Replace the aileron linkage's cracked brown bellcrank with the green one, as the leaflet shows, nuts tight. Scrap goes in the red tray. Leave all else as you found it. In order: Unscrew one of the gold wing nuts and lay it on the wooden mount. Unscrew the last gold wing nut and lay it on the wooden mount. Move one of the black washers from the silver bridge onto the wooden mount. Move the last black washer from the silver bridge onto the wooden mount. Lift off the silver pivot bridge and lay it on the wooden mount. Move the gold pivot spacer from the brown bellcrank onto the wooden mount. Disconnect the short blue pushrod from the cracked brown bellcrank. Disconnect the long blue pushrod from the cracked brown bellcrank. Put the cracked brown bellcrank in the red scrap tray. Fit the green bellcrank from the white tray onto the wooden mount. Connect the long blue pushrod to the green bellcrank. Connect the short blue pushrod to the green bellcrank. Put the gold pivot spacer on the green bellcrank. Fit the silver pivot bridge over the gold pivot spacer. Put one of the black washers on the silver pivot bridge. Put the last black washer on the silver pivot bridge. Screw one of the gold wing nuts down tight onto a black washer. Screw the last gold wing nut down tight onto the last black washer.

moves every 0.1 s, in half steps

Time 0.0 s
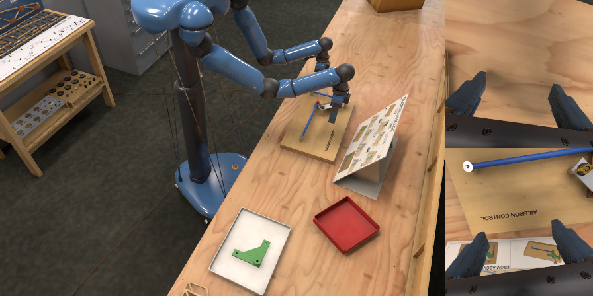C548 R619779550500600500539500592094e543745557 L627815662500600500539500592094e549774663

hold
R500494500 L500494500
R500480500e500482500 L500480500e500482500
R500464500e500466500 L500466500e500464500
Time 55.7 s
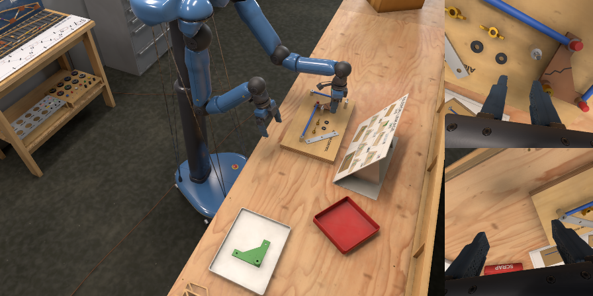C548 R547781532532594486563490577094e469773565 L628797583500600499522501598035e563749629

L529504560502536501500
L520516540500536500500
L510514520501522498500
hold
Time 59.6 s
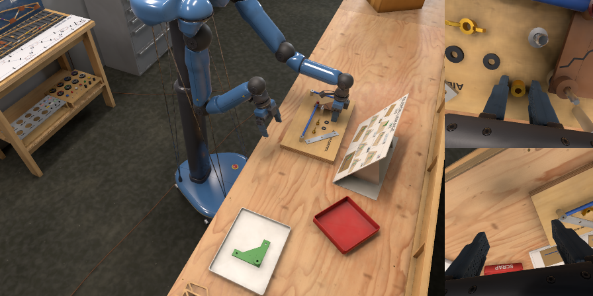C548 R547781532532594486563490577094e469773565 L632812579500600500544500590032e568743624

L498482499
L500466500
L500460500
L499458504500500500492
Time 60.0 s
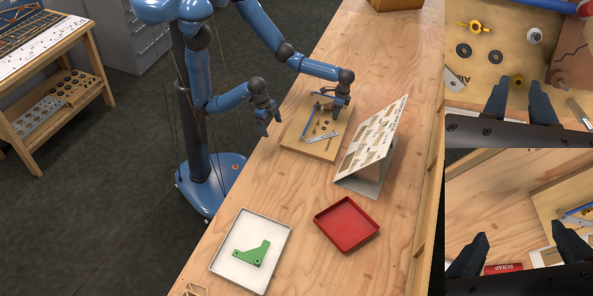C548 R547781532532594486563490577094e469773565 L632805579500600500544500590032e567743625

L500450519500502500500
L503446537500504500500
L503466562
L505488582500498500500
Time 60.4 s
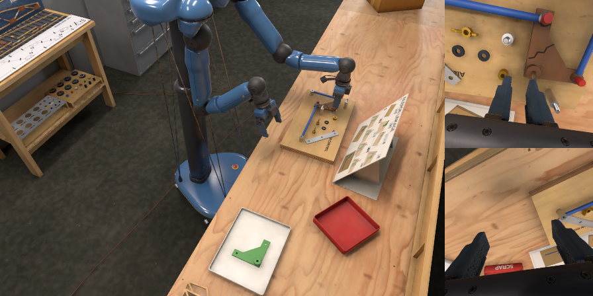C548 R547781532532594486563490577094e469773565 L633796589500600500546500589024e566748629

L504500590
L504504590502496501500
L505514586502496501500
L504522579
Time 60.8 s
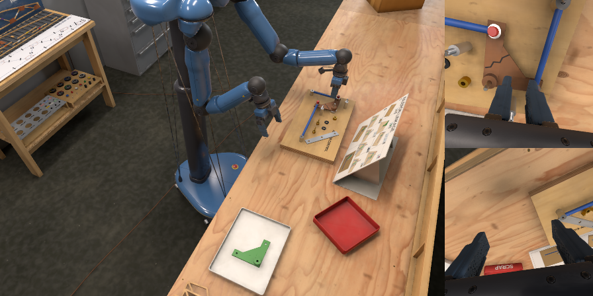C548 R547781532532594486563490577094e469773565 L634798608500600500543500590024e563754640

L502528559
L503528537500502500500
L500520519
hold
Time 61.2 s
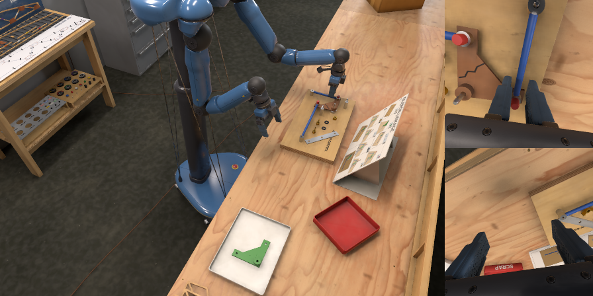C548 R547781532532594486563490577094e469773565 L634803616500600500544500590024e561757645

hold
hold
hold
L500518500
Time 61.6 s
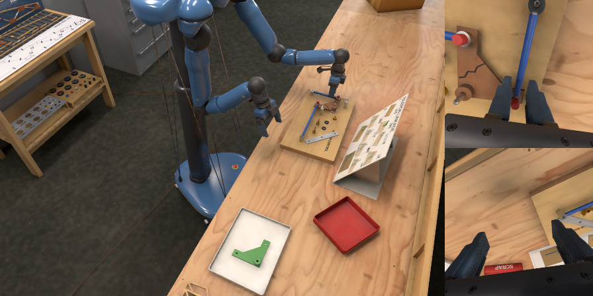C548 R547781532532594486563490577094e469773565 L635804616500600500544500590024e561757645

L500534500
L500528500
L500512500
hold
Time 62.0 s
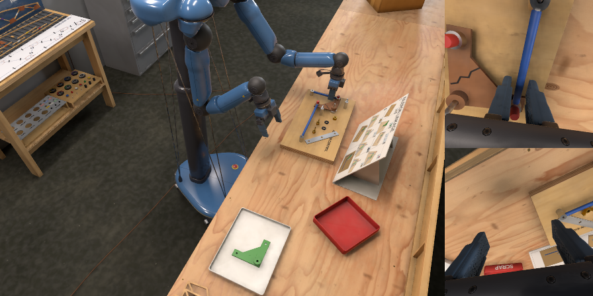C548 R547781532532594486563490577094e468773565 L635809616500600500544500590024e560757645

hold
L499498502500500500476
hold
L500500500
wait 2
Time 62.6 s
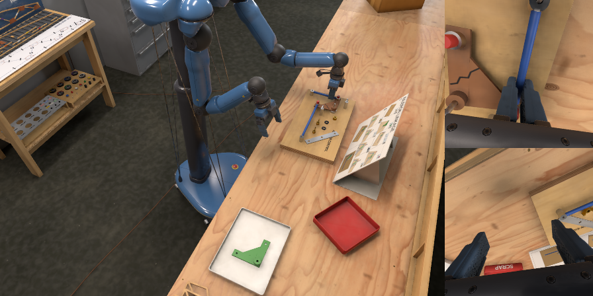C548 R547781532532594486563490577094e468773565 L635809616500600500544500590010e560757645

hold
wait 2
L500492500
L500486500499500497500
L500482500497500495500
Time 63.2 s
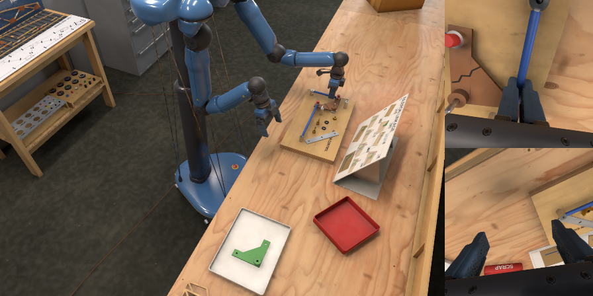C548 R547781532532594486563490577094e469773565 L635807616501600500544500590009e560757645

L499480502497498495500
L503484509499490496500
L509492518499480497500
L510502522499474502500
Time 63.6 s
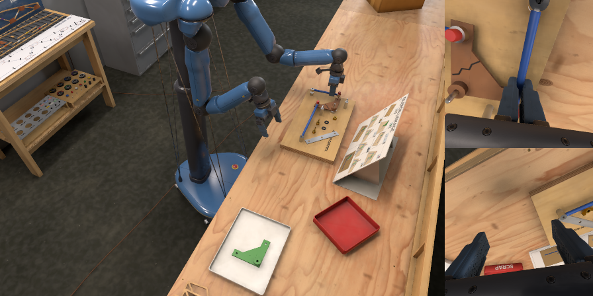C548 R547781532532594486563490577094e469773565 L635804618504600498537500593009e559758646

L507510523501474503500
L505518518503480505500
L503526511503488511500
L501524504503494516500
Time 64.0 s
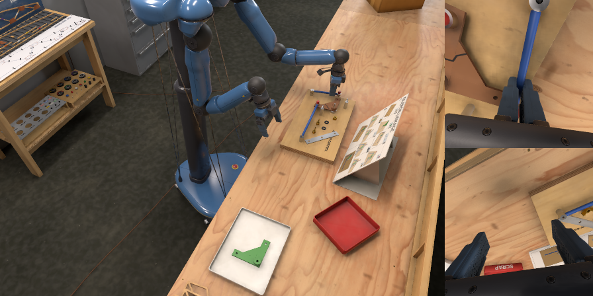C548 R547781532532594486563490577094e469773565 L637809622499600500522500598009e562757647

L499518502505498518500
L498510499504500514500
L500506500502500507513
hold
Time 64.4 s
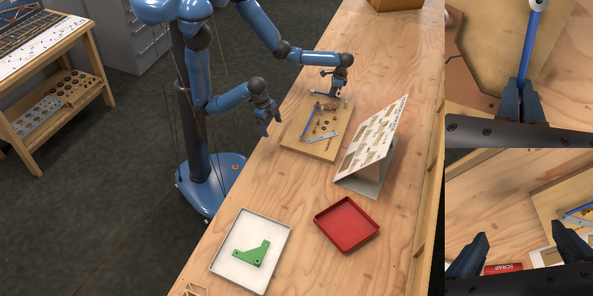C548 R547781532532594486563490577094e468773565 L636811622489599503521500598009e567752645

L500502500499500502500
hold
hold
hold
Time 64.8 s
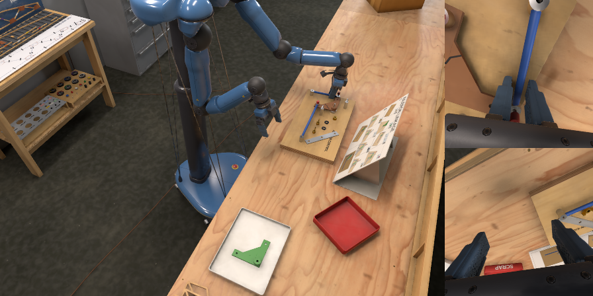C548 R547781532532594486563490577094e468773565 L636812622488599503521500598022e568752645

hold
hold
hold
hold
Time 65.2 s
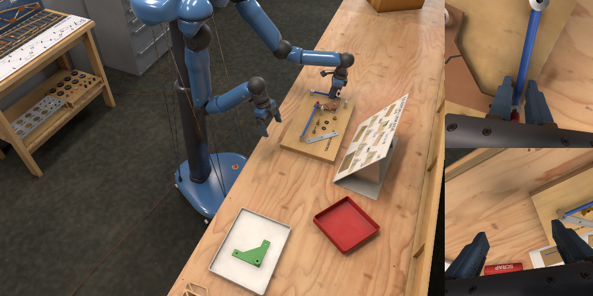C548 R547781532532594486563490577094e469773565 L636812622488599503521500598022e568752645

L500484500
L500468500
L500464500
L497464497500506500500
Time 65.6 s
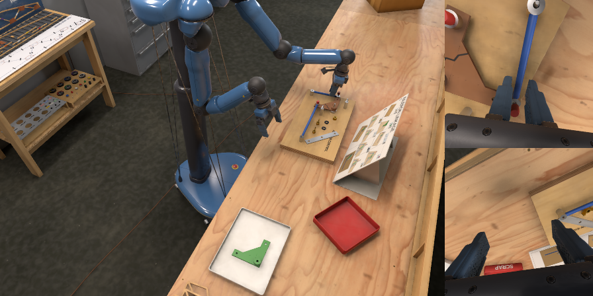C548 R547781532532594486563490577094e469773565 L636806622488599503521500598022e568752645

L483466482494538498500
L465474465490574497500
L454482453490590497500
L450486448491594495500
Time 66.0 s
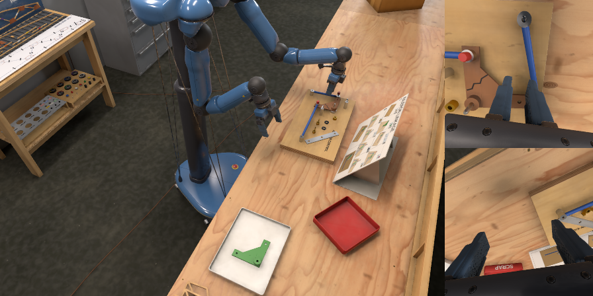C548 R547781532532594486563490577094e469773565 L630800615491600502563504577022e562756643

L449488445491596495500
L446490446493596496500
L446494446495596496500
L450500448495596496500
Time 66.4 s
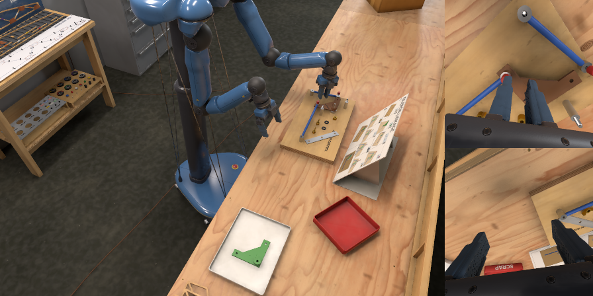C548 R547781532532594486563490577094e469773565 L618798603496600501599503513022e553760640

L458510455496594494500
L467518466497584495500
L481522481499550497500
L496520494500516500500
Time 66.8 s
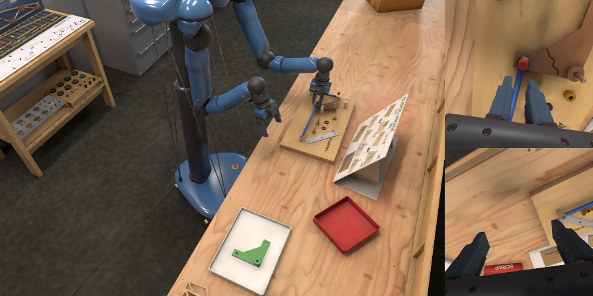C548 R547781532532594486563490577094e469773565 L610801595500600500590500456022e547763639

L502512501
hold
hold
hold
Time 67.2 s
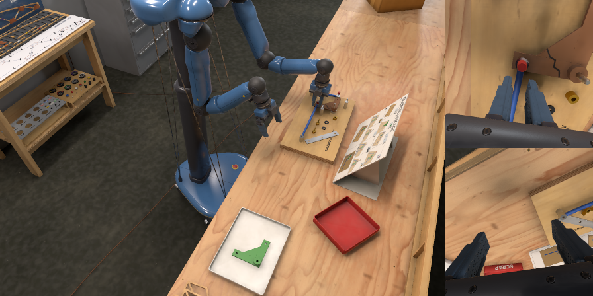C548 R547781532532594486563490577094e469773565 L611803595500600500590500456022e547763639

hold
hold
L499520502498500499500
L499538502
L497530501
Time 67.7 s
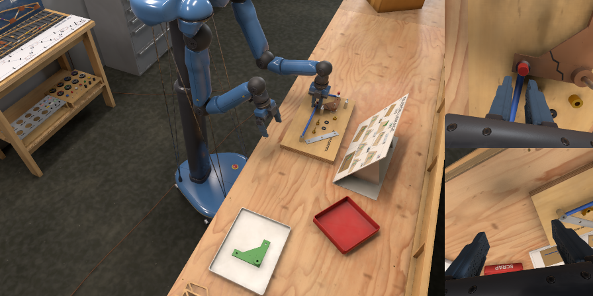C548 R547781532532594486563490577094e468773565 L611807596500600500590500456022e546764640

L500510500
hold
hold
L501498498500500500477
hold
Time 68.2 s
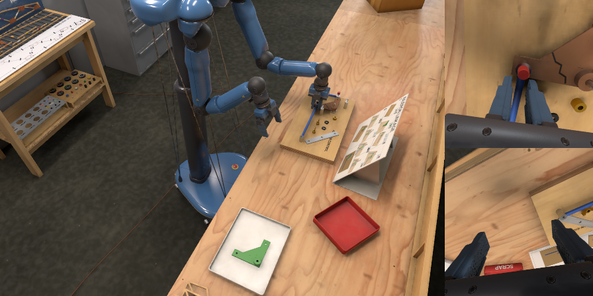C548 R547781532532594486563490577094e468773565 L611809595500600500590500456022e546764640

L500500500
hold
hold
hold
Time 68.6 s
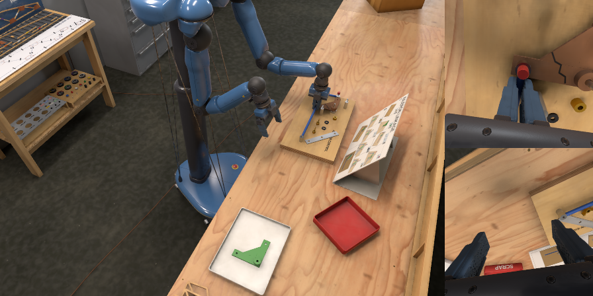C548 R547781532532594486563490577094e469773565 L611809595500600500590500456010e546764640

hold
hold
L500492500503500499500
L500484500
L498480499503500497500
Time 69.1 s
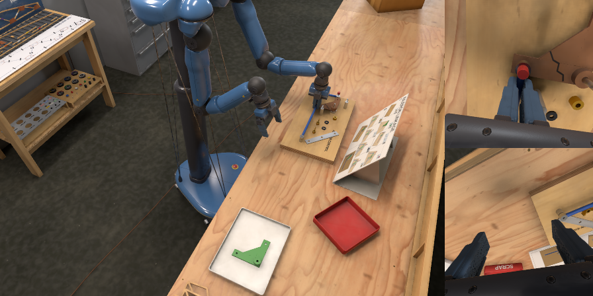C548 R547781532532594486563490577094e469773565 L611807595501600501590500456010e546763640

L496480501505500497500
L485484506503494499500
L473492512500486500500
L466502514499482502500
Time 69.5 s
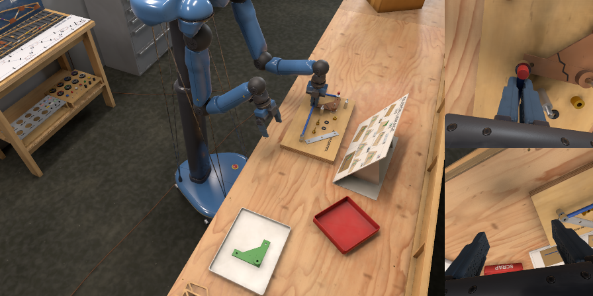C548 R547781532532594486563490577094e469773565 L607804597502600503593499462010e544765641

L464510513497482501500
L472520510495486503500
L482528505492492504500
L493526502491498503500
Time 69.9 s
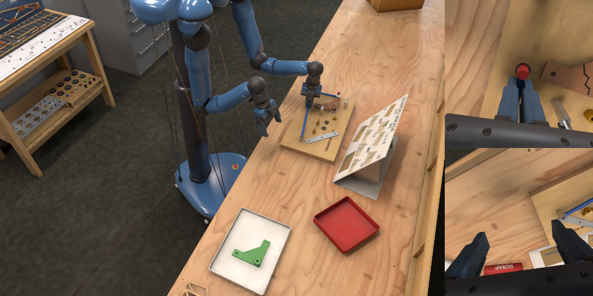C548 R547781532532594486563490577094e469773565 L601809599500600499596500471010e538767645

L498522499489500503500
L498516499491500501500
L500508500496500501513
L500502500
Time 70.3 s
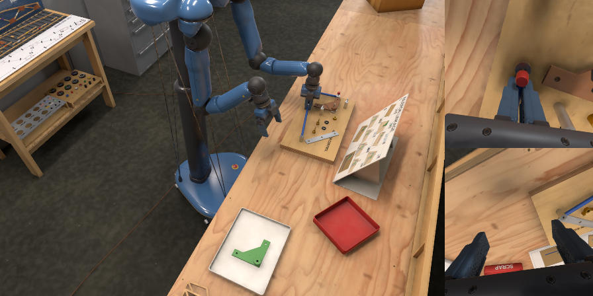C548 R547781532532594486563490577094e469773565 L601812599499600494596499471010e537768647

hold
hold
hold
hold
